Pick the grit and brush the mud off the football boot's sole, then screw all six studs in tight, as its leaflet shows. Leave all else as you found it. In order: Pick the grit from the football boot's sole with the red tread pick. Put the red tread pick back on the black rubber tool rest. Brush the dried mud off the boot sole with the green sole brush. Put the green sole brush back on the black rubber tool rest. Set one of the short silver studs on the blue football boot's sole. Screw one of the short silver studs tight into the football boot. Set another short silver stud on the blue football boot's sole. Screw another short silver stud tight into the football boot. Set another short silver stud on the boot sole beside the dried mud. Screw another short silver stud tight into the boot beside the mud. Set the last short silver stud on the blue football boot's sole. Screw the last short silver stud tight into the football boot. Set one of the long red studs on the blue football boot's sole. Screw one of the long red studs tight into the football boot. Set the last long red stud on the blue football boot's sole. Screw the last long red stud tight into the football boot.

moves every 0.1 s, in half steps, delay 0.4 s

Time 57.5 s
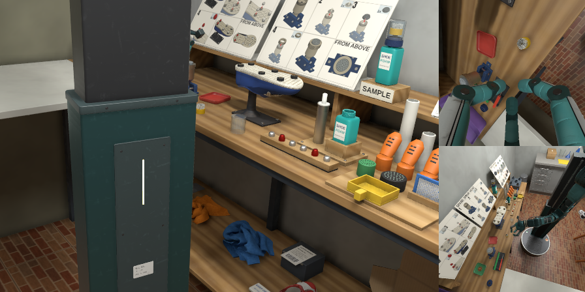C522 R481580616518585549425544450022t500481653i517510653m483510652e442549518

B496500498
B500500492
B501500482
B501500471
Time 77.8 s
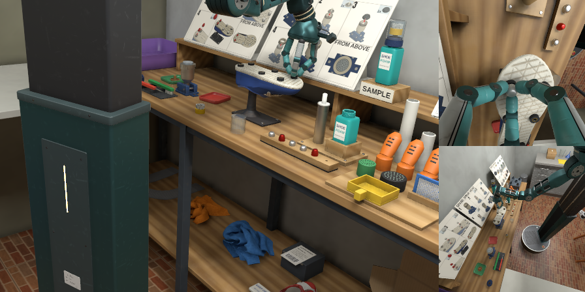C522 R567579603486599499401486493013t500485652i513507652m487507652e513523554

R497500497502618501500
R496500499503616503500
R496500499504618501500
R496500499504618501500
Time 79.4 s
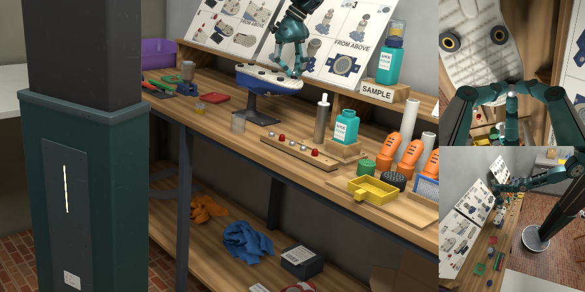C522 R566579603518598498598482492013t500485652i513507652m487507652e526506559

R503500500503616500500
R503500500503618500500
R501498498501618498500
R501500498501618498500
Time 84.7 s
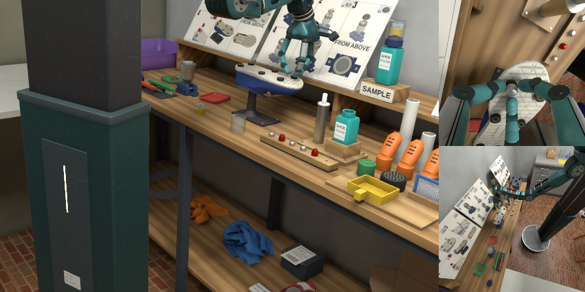C522 R567579603489599493418487444020t500482653i516509652m483510653e512526551

Rt500507496i488493494m509495494
R500500500500508500500i489494494
R500500500500546500500i490494495m508496496
R498500499499590502500
R498500499499612502500t500508497m509495496
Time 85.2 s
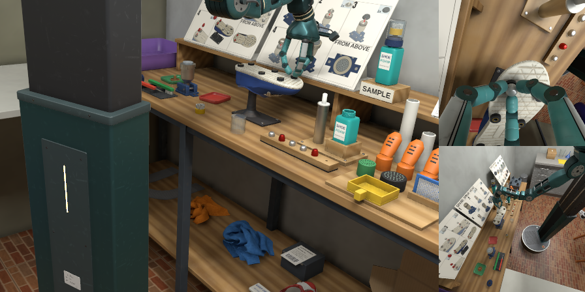C522 R567579603489599492418487444015t500484652i513508653m486508652e512526551

R498500499499618502500t500509496i489493494m510495495
R498500499500618500500t500510496i487492493m511494494
R498500499500618500500t500510495i486492492m512493493
R498500499500618503500
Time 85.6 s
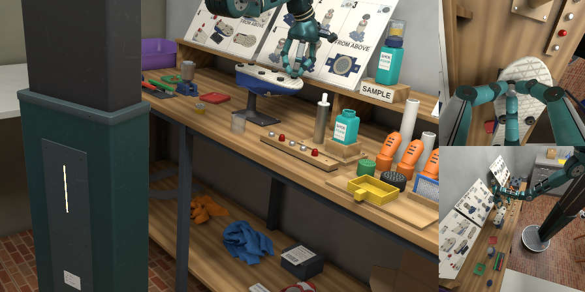C522 R567579603487599496405486473013t500484652i512507652m487508652e512524552

R498500499502618504500
R498500499503618503500
R496500499503618503500
R496500499503618503500
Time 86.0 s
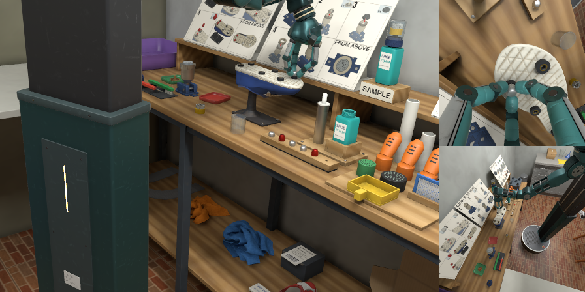C522 R567579603488599509416485553013t500485652i512507652m487507652e515518558

R497500500503618503500
R497500500504618501500
R497500500503618500500
R496500502502616501500
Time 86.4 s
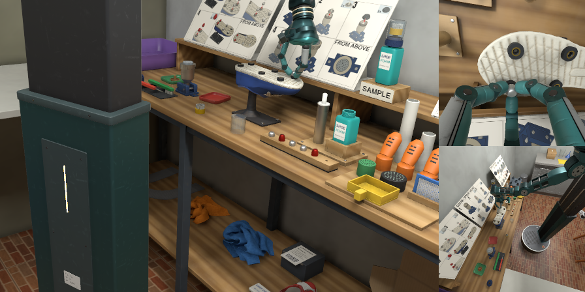C522 R567579603500598518495482598013t500485652i512507652m487507652e522506563

R497500503500616503500
R500500503500618503500
R500500503499618504500
R500500503502618504500
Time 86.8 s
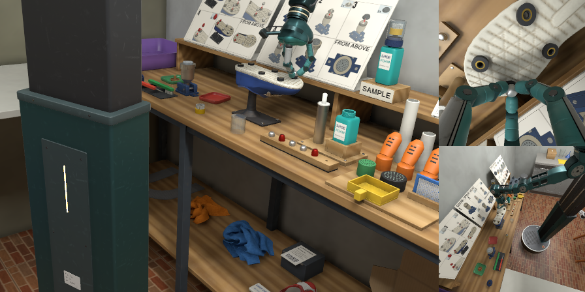C522 R567579603513598515563480575013t500485652i512507652m487507652e524504562

R502500501502616504500
R502500501503616503500
R502500501503616503500
R500498500504618501500
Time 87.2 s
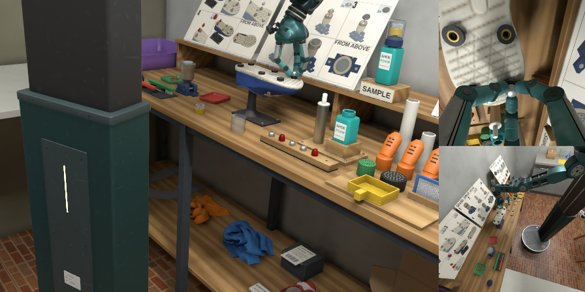C522 R566579603518598500598482503013t500485652i512507652m487508652e526505560

R503498500503618500500
R501500498503618500500
R501500498501618498500
R501498498501618498500
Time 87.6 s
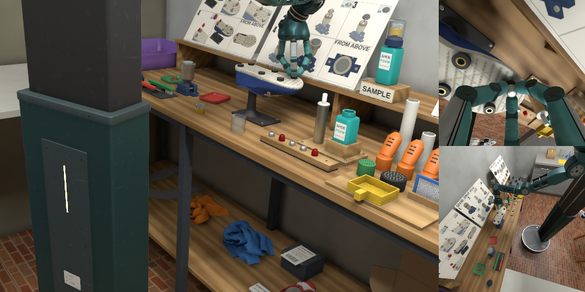C522 R567579603511599488568484428013t500485652i512507652m487507652e523515554

R501500498500610500500m511494494
R500498500501570498500
R500498500
R500498500500504500500t500508496i489493493m510495495
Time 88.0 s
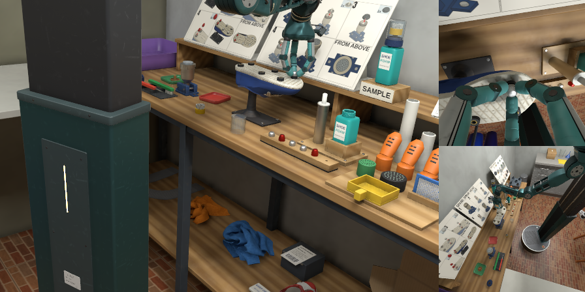C522 R567579603497599486480486403013t500485652i512507652m487507652e515524549

Rt500506497i491494494m507496496
Ri490494494
hold
R499498502i491494495
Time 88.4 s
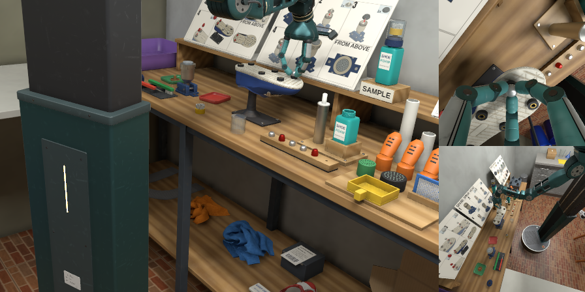C522 R567579603492599489442487419013t500485652i512507652m487507652e513526549

hold
R497496503
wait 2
R499498502500498500500t500505498i492495496m506497497
Rt500502499i497498499m502499499
R499498502500498500500t500499500i501500500m499500500
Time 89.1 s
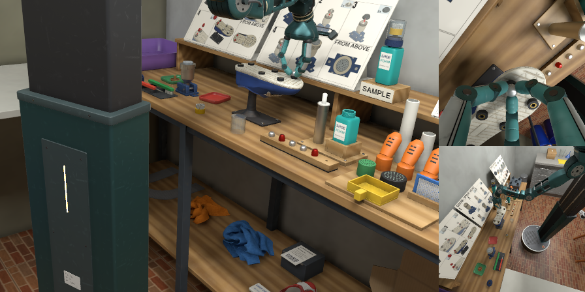C522 R567579603492599489442486419013t500485652i513507652m487508652e513525550

R499498502501490498500t500499500i501501500m499501500
R497500500511454496500t500498500i501501499m498501500
R495502496518414494500t500497500i501501499m498501500
R498502496511392496500t500496500i502501499m497502500
R501500498501384498500
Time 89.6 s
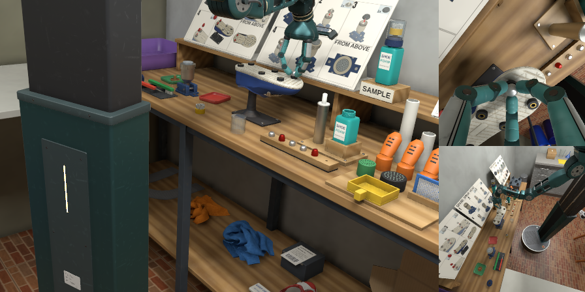C522 R567579603492599489443486419015t500484652i514508653m486508652e514525550

R503500503496382499500
R500502503491384498500t500499500i502501500m499501500
R500500500491384495500m499501500
R497498500494382495500t500499500
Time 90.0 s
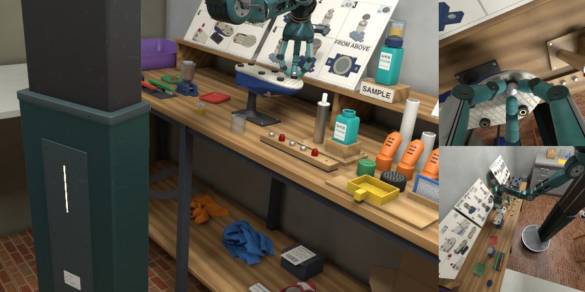C522 R566579603500600494491494401021t500481652i516509652m484509652e514527546

R496498499495382493500
R497498497496392492500
R498498499498432496500m499501500
R499498502498472499500m499501501
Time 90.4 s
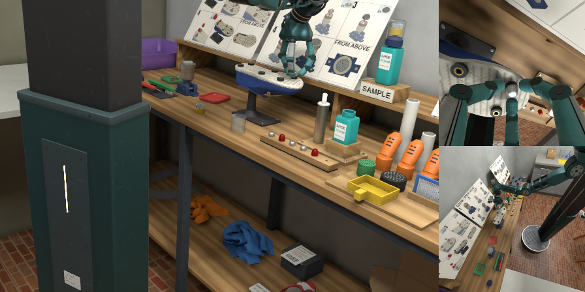C522 R567580603508599492568489428025t500479652i518511652m482510652e523515552

hold
hold
R500500500
hold
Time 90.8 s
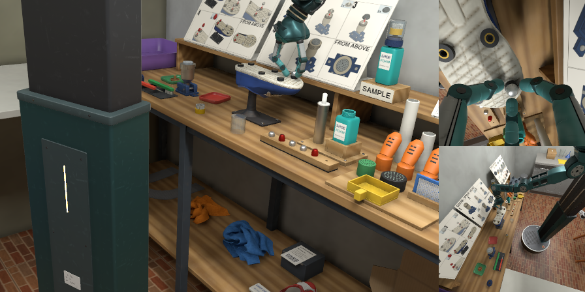C522 R566579603516599499598484492027t500478652i519511652m481511652e526505559

Rt500504501i496498501m505497500
hold
Rt500505500i496498500m505497500
Rt500506500i494497500m505497500
Rt500506500m501499500
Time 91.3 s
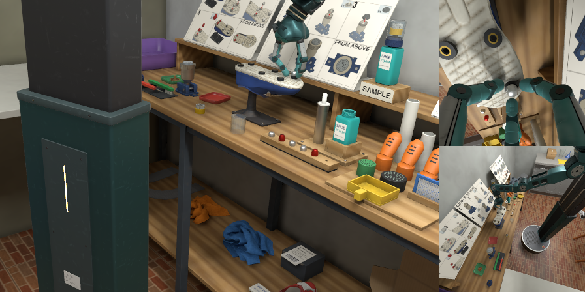C522 R566579603516599498598484492027t500478652i519511652m480511653e526505559

Rt500503500i495497500m501500499
Rt500507496i490494494m512493494
Rt500514492i482490488m520488488
R500500500502524501500t500515491i480489486m522487486
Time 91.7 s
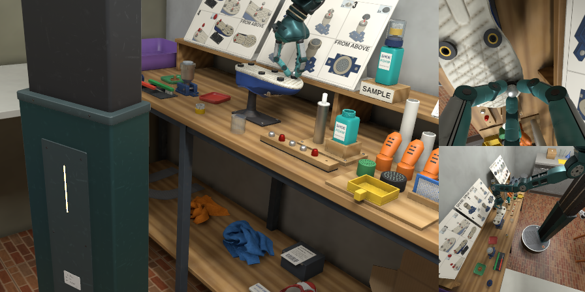C522 R566579603516599498598484492016t500484653i514508653m485509653e526505559

R502500501503570505500t500514492m521488487
R503498500504604508500
R503498500505616509500t500515492i480489487m521488487
R503498500508616506500t500517490i478488484m524486484
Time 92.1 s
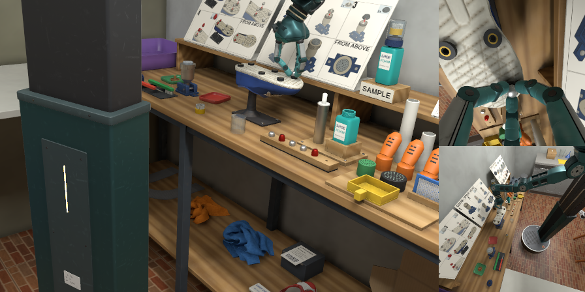C522 R566579603516599498598484491012t500487652i512507653m486508653e526505559

R503498497509618505500t500519489i475486482m526485482
R500498497509618502500t500520488i475486481m527484481
R500498497510618500500
R498498496510618498500
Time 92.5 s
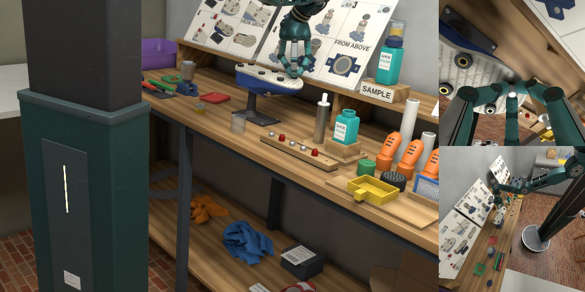C522 R567579603507599492568489427012t500487652i512507652m487508652e524513554

R497498497510618498500
R498498499508594496500
R499498502505548497500m525486482
R499498502500516497500
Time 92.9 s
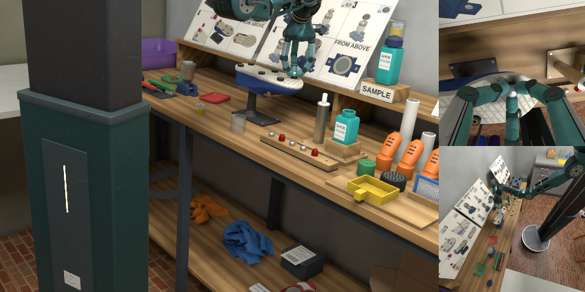C522 R567579603499600496491496400011t500486652i512507652m487507652e516526546

hold
hold
hold
R499498502500500500500t500511494i486492492m513492492
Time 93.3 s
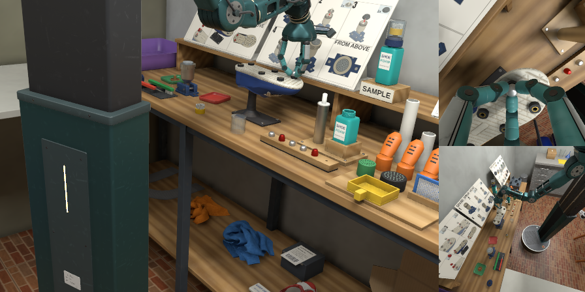C522 R567579603500600501443500418011t500486652i513507652m488507652e509532544

Rt500499500i499500500m501500500
R497498500500500500500i501500500m499500500
R497498500t500498500i501501500m499500500
R499494502i501501499m499501499
R500484500t500498499i501501499m498501499
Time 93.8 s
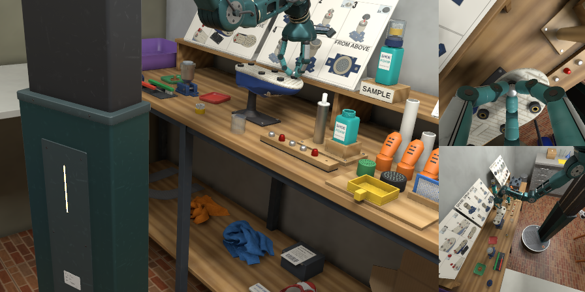C522 R567579603500600500442500418012t500486652i513507652m487507652e509532544

R500468500m498501500
R501460498500502500500t500499500
R501464498t500499501
R501476498m499501501
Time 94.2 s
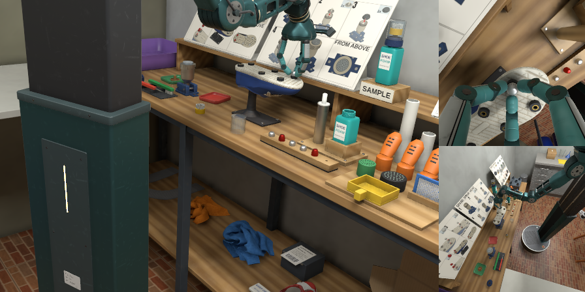C522 R566578603500600500442500418017t500483652i516509652m486508652e509532544

R500488500m499501500
Ri501500501
hold
hold
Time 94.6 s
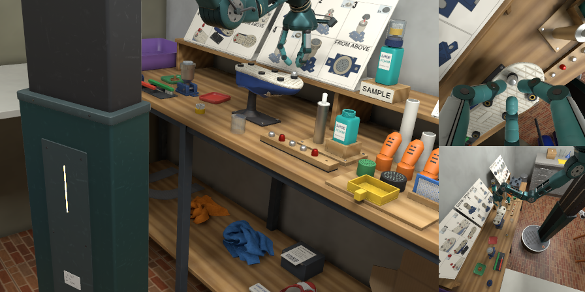C522 R567571603500600501442501419020t500481652i516509652m484509652e509531545

hold
hold
R501502498
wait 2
R499500502
hold
B499500500
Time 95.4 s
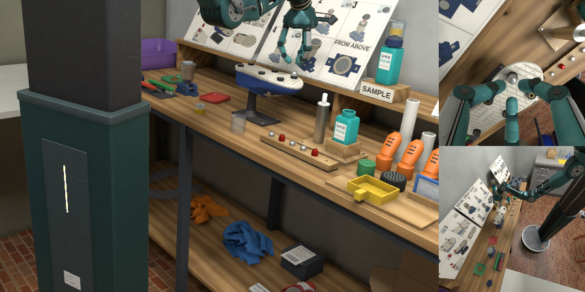C522 R567570603500600500442500419022t500481653i517510653m483510652e510530545

B490500500
B477500500
B467500500
B468500501
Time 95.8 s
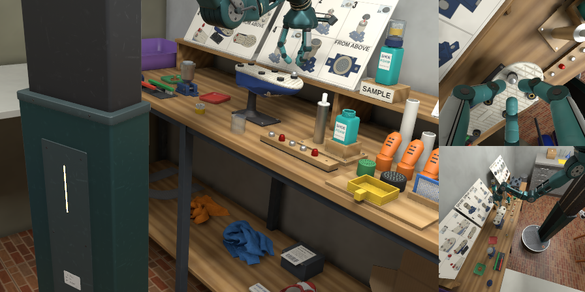C522 R567571603500600500442500419022t500481653i517510653m483510652e510530545

B479500501
hold
hold
hold
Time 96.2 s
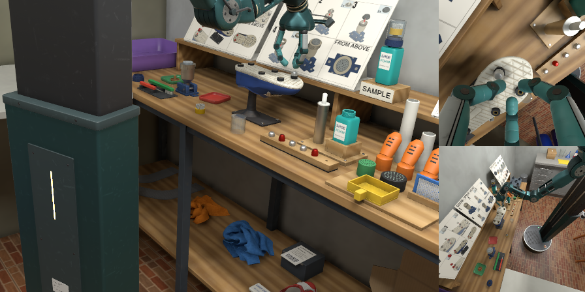C522 R562571595500600500442500419022t500481653i517510653m483510652e506530538

hold
hold
hold
hold
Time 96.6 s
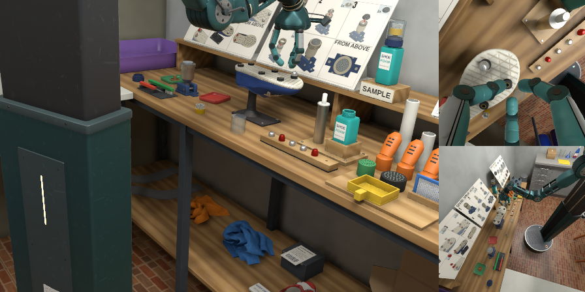C522 R560570592500600500442500419022t500481653i517510653m483510652e503530534

hold
hold
R502496504492488494500
R498486496483472486500
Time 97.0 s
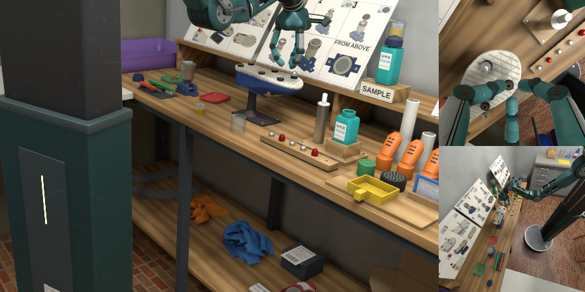C522 R559570591500600500442500419022t500481653i517510653m483510652e503530534

R497482485468448477500
R497484475454430471500
R501490467448418469500
R502498463444416471500
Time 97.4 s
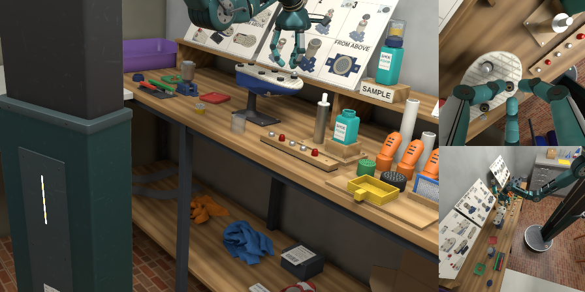C522 R560570592503600497447499415022t500481653i517510653m483510652e503530534

R504504457444414473500
R502502453446412475500
R501502447448410476500
R503502446449408477500
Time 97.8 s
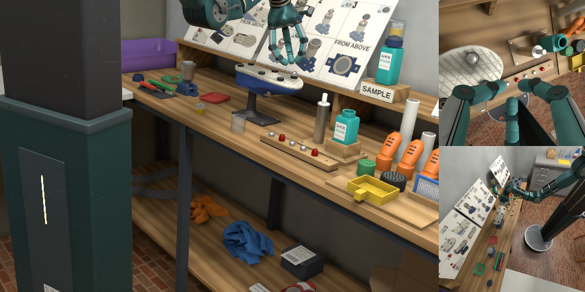C522 R561567585531591474492475403022t500481653i517510653m483510652e500530537

R505502443449408480500
R508502439450408483500
R509502438450408486500
R508502435450406486500
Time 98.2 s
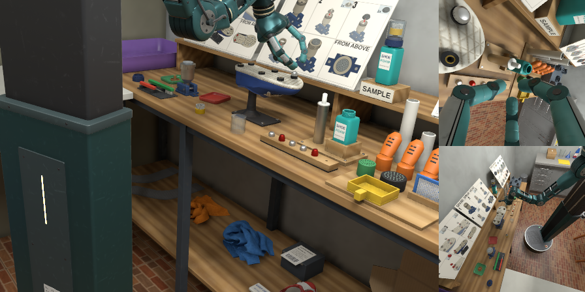C522 R562567575565571473539439431022t500481653i517510653m483510652e493536532

R511502432449406487500
R509504431448408489500
R511512435446408490500
R512524443444410493500
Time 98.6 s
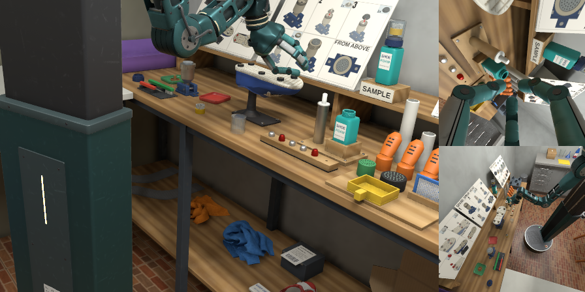C522 R564567563582557502557418492022t500481653i517510653m483510652e484544519

R512536456443410498500
R511546470442410502500
R510548488441410504500
R508548499441410507500
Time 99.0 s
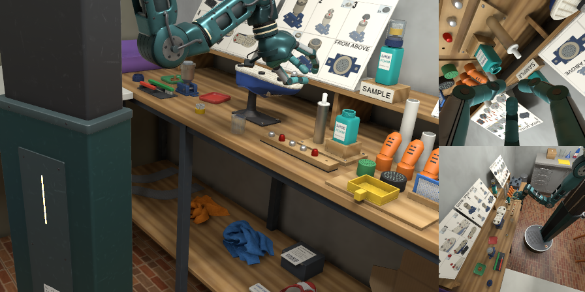C522 R566569550574558534534424555022t500481653i517510653m483510652e478547507

R507546503443410508500
R506544505443410508500
R505542507441410509500
R505540507441412509500
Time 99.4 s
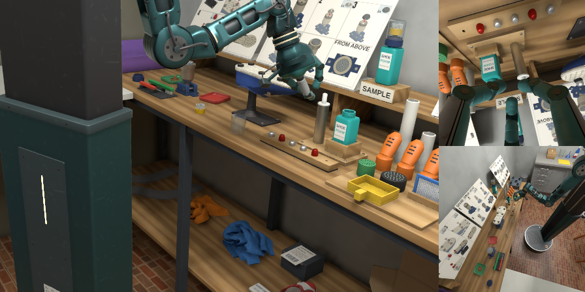C522 R567578545545577546486455588022t500481653i517510653m483510652e481547506

R505540507442412512500
R504542508446418513500
R503556505465448508500
R499570502486480502500
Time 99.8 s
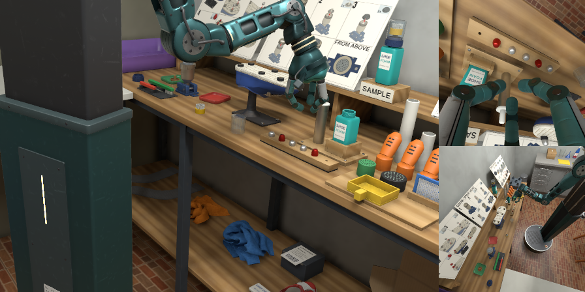C522 R568588545513595528433487573022t500481653i517510653m483510652e490544511

R497564497
R498542499
R500520500
hold
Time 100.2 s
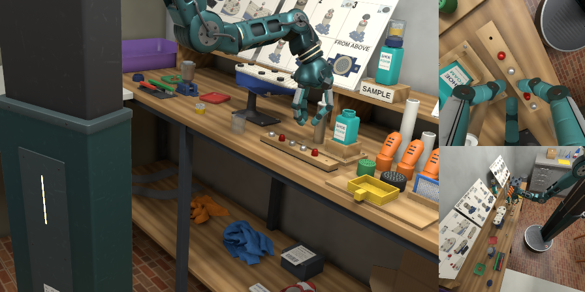C522 R568599546498600499407499536022t500481653i517510653m483510652e497540518

R500500500
hold
hold
hold
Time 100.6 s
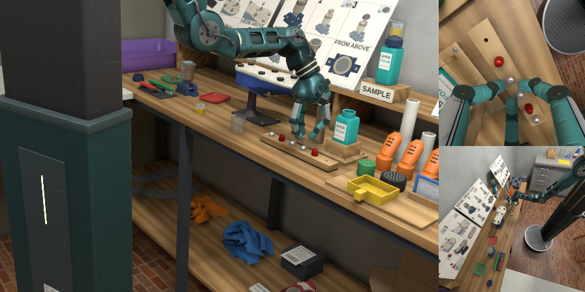C522 R568607545499600499407499536022t500481653i517510653m483510652e497540518

R500508500
R502518501
R504528501
R503532500
R501530498
R500522500
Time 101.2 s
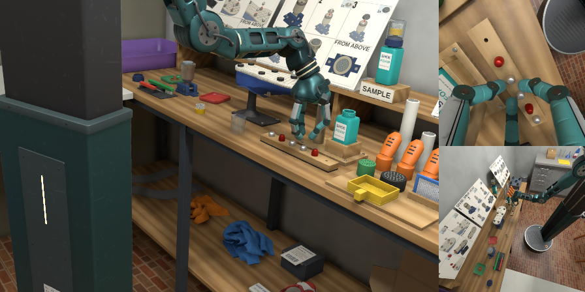C522 R568607545499600499407499536022t500481653i517510653m483510652e497540518

R500514500
R500508500
R500504500
Rt500499500
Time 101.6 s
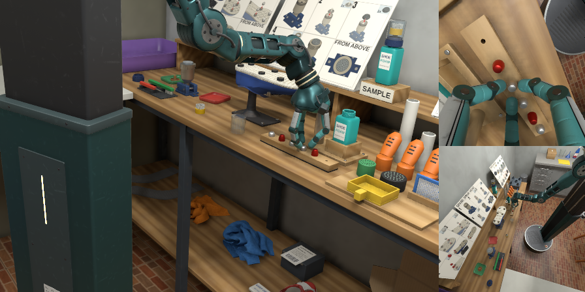C522 R569614545499600499407499536022t500481653i517510653m483510652e498539519

hold
hold
Rt500505500i495497500m504498500
hold
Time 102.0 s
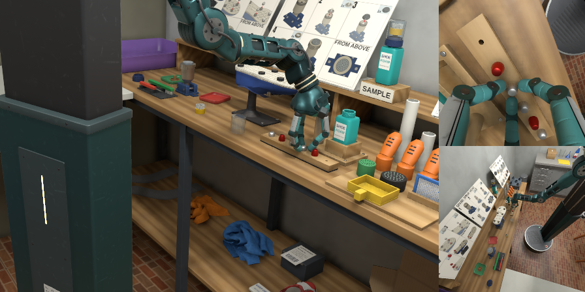C522 R569615545499600499407500536022t500481652i517510653m483510652e499538519

Rt500505500m504498500
Rt500501500i497498499m501499500
Rt500504498i492496496m506496497
Rt500509495i488493493m511493493
Rt500510494i486492492m514492492
hold
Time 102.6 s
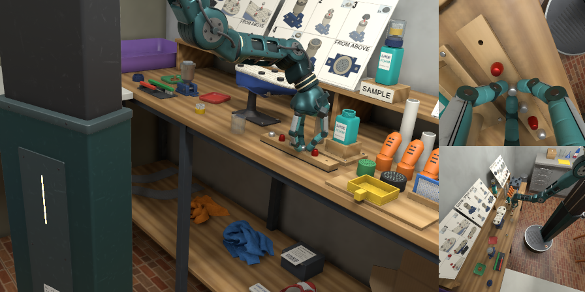C522 R569615545499600499407499536016t500485653i515509654m486508653e499538519

hold
Rt500509496m512493493
hold
hold
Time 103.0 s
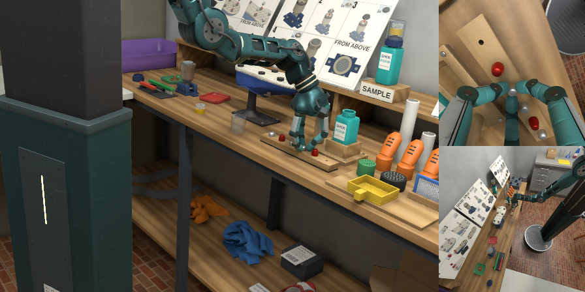C522 R569615545499600499407499536013t500486652i513508652m487508652e499538519

R500496500t500507496i490494494m510494494
R500492500t500506497i491495495m509494495
R500480500i492495496m508495496
R499466502t500505498i493496497m507495496
